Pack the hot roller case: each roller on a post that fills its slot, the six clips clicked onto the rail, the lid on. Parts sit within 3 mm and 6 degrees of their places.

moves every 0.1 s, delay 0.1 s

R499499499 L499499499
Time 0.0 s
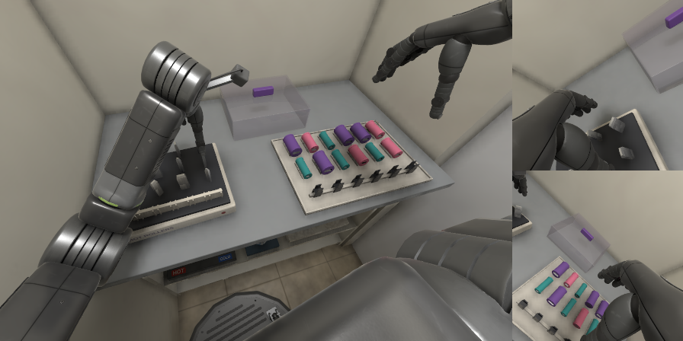C552 R565546330500600500455500589096t515488623i521606624m504606625r487607622l472604602e624551281 L465584342500600500545500411096t515512623i521394624m504394625r487393622l472396602e434585274 E473549

R499497499 L499497499
R499491499e499498503 L499491499e507494498
R500483498e498492505 L500482499501500500500e511488496
R500475498501500500500e498485506 L500475499e514480495
R499471498e498479506 L500471499e513476496
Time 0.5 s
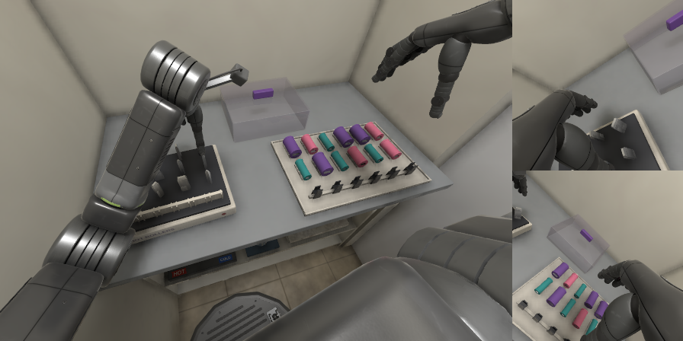C552 R564545331500600500455500589096t515488623i521606624m504606625r487607622l472604602e623552284 L464583343500600500545500411096t515512623i521394624m504394625r487393622l472396602e437585274 E473549

R498469499e498476506 L499470499e512473497
R499471500e499476503 L499472499e510474497
R499475500e500478501 L499476499e508476496
R499476500e500478500 L499477500e507476496
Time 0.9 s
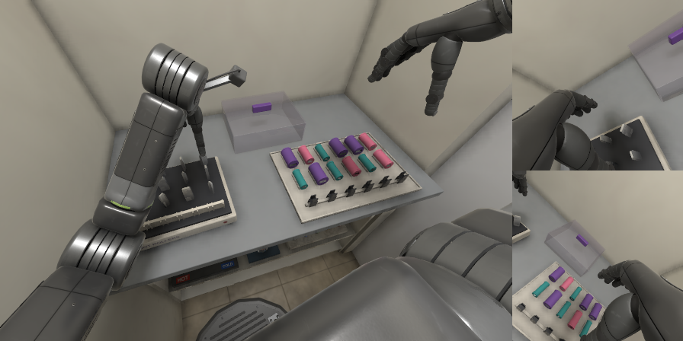C550 R563545334500600501455499589096t515488623i521606624m504606625r487607622l472604602e621553289 L463583346500600500545500411096t515512623i521394624m504394625r487393622l472396602e438585276 E473549

R498476500e500478500 L499476500e507476496
R498475500e500478501 L499476500e508476497
R498476500e499479501 L499477499e508477497
R499474500e499478501 L499475500e508476498
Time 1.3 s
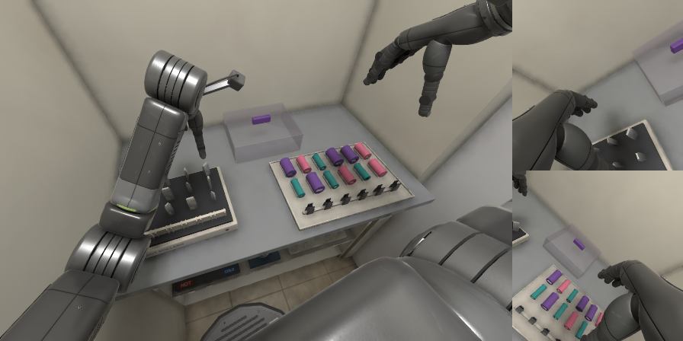C549 R561546336500600500455500589096t515488623i521606624m504606625r487607622l472604602e619553292 L462584348500600500545500411096t515512623i521394624m504394625r487393622l472396602e440586277 E473549

R499476499e499480501 L499477500e507477498
R499477499e498481502 L499478500e508478498
R499480499e498484503 L499481499499500500500e509480497
R499483500e497488503 L499484499e510483496
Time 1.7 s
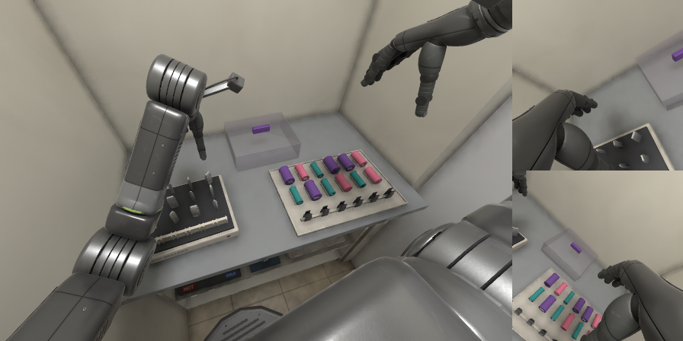C549 R561546337500600500455500589096t515488623i521606624m504606625r487607622l472604602e618555294 L461585349500600500545500411096t515512623i521394624m504394625r487393622l472396602e442588277 E473549

Re497496504 L499490499e509491497
L499496499e506498498
hold
hold
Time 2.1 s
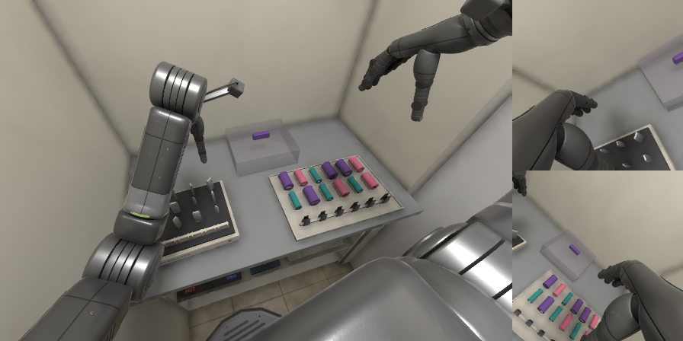C549 R561548338500600500455500589096t515488623i521606624m504606625r487607622l472604602e617559295 L461587349500600499545500411096t515512623i521394624m504394625r487393622l472396602e444591276 E473549

R499497498
hold
R500504505500502502500
R502518521502508506500
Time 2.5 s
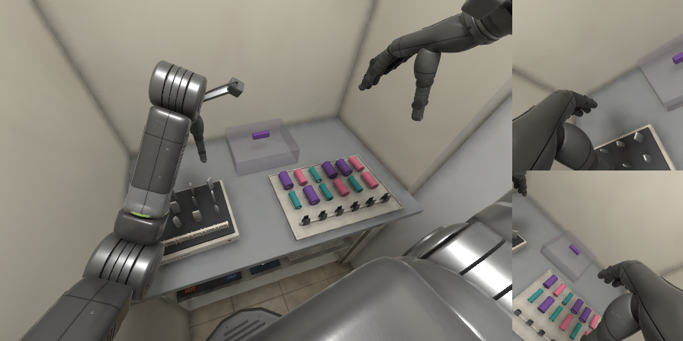C549 R561548338500600501455499589096t515488623i521606624m504606625r487607622l472604602e617559295 L461586349500600500545500411096t515512623i521394624m504394625r487393622l472396602e444590276 E473549

R505533536504513510500
R506542542506516512500
R507546543507518512500
R508548540507519511500 L499499499
